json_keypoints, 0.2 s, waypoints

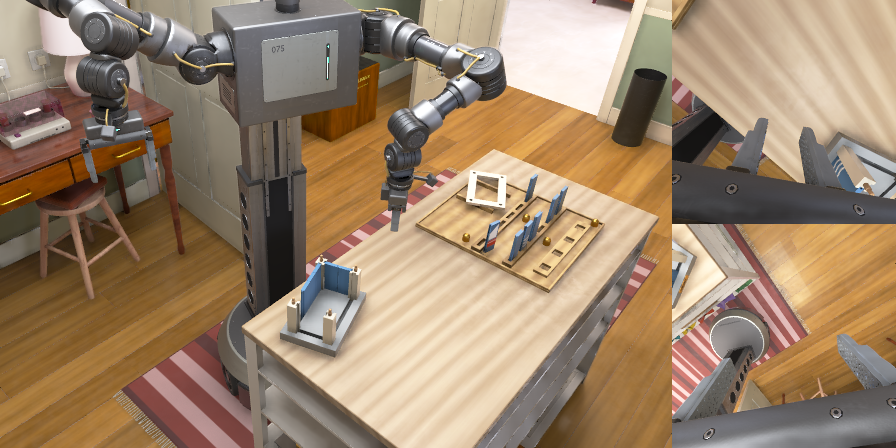R 344 -507 445, 0 0 -100, 0 -100 0, 110. L 435 142 165, 0 0 -100, 83 -56 1, 35. Base. Camera 1506 -607 1141, -70 37 -61, 45 89 3
{"right": {"points": [344.2, -506.9, 564.8, 344.1, -441.6, 444.9, 344.1, -571.6, 444.7]}, "left": {"points": [434.8, 142.1, 285.3, 458.3, 126.1, 165.4, 412.5, 157.0, 165.1]}, "base": [0.0, 0.0, 0.000]}

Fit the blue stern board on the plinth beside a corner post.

{"right": {"points": [343.7, -506.5, 565.0, 343.7, -441.4, 445.1, 343.6, -571.4, 445.0]}, "left": {"points": [425.9, 200.5, 283.2, 449.6, 185.4, 163.3, 403.1, 215.2, 163.1]}}
